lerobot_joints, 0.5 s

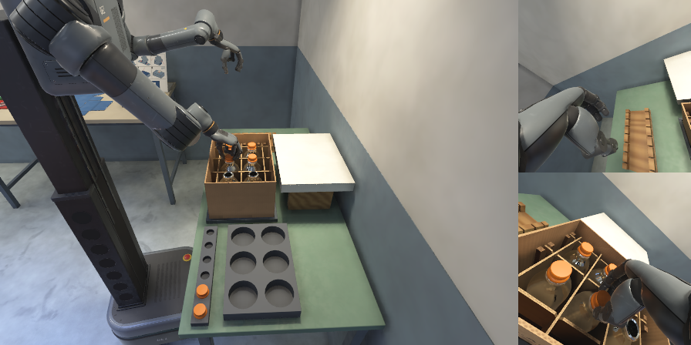R joints 40 12 -98 83 2 -80 115, 413 87 198, 1 -2 -100, 99 -15 2, 28, tips 17 24 124, 25 68 125, 6 68 125, -14 43 56. L joints -11 50 0 129 23 -80 50, 479 401 453, 1 0 -100, -90 -43 -1, 44, tips 17 -16 124, 26 -77 124, 6 -77 125, -13 -40 66. Torso joints 913. Base. Camera 332 -850 832, 17 77 -61, 98 -21 1
{"right_j1.pos": 40.3, "right_j2.pos": 11.9, "right_j3.pos": -97.7, "right_j4.pos": 83.0, "right_j5.pos": 2.3, "right_j6.pos": -80.5, "right_j7.pos": 114.5, "right_grip.pos": 29, "right_thumb_x.pos": 17.1, "right_thumb_y.pos": 23.6, "right_thumb_z.pos": 124.0, "right_index_x.pos": 25.4, "right_index_y.pos": 67.7, "right_index_z.pos": 125.1, "right_middle_x.pos": 5.6, "right_middle_y.pos": 67.9, "right_middle_z.pos": 124.7, "right_ring_x.pos": -13.6, "right_ring_y.pos": 43.1, "right_ring_z.pos": 56.3, "left_j1.pos": -11.3, "left_j2.pos": 50.4, "left_j3.pos": 0.4, "left_j4.pos": 128.7, "left_j5.pos": 22.9, "left_j6.pos": -80.3, "left_j7.pos": 50.4, "left_grip.pos": 46, "left_thumb_x.pos": 16.8, "left_thumb_y.pos": -16.4, "left_thumb_z.pos": 123.6, "left_index_x.pos": 26.3, "left_index_y.pos": -76.9, "left_index_z.pos": 124.5, "left_middle_x.pos": 5.6, "left_middle_y.pos": -77.3, "left_middle_z.pos": 124.6, "left_ring_x.pos": -13.1, "left_ring_y.pos": -39.8, "left_ring_z.pos": 66.3, "t1.pos": 912.8, "forward.pos": 0.0, "left.pos": 0.0, "turn_left.pos": 0.0}

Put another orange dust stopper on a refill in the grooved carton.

{"right_j1.pos": 40.1, "right_j2.pos": 11.6, "right_j3.pos": -97.9, "right_j4.pos": 82.3, "right_j5.pos": 2.3, "right_j6.pos": -80.1, "right_j7.pos": 114.6, "right_grip.pos": 23, "right_thumb_x.pos": 17.1, "right_thumb_y.pos": 25.1, "right_thumb_z.pos": 123.5, "right_index_x.pos": 25.4, "right_index_y.pos": 66.7, "right_index_z.pos": 124.5, "right_middle_x.pos": 5.6, "right_middle_y.pos": 67.4, "right_middle_z.pos": 124.1, "right_ring_x.pos": -13.3, "right_ring_y.pos": 42.3, "right_ring_z.pos": 56.6, "left_j1.pos": -11.3, "left_j2.pos": 50.4, "left_j3.pos": 0.4, "left_j4.pos": 128.7, "left_j5.pos": 22.9, "left_j6.pos": -80.3, "left_j7.pos": 50.4, "left_grip.pos": 47, "left_thumb_x.pos": 16.8, "left_thumb_y.pos": -16.5, "left_thumb_z.pos": 123.6, "left_index_x.pos": 26.7, "left_index_y.pos": -76.9, "left_index_z.pos": 124.5, "left_middle_x.pos": 5.6, "left_middle_y.pos": -78.2, "left_middle_z.pos": 124.4, "left_ring_x.pos": -13.2, "left_ring_y.pos": -39.9, "left_ring_z.pos": 66.1, "t1.pos": 912.8, "forward.pos": -0.2, "left.pos": 0.0, "turn_left.pos": 0.0}
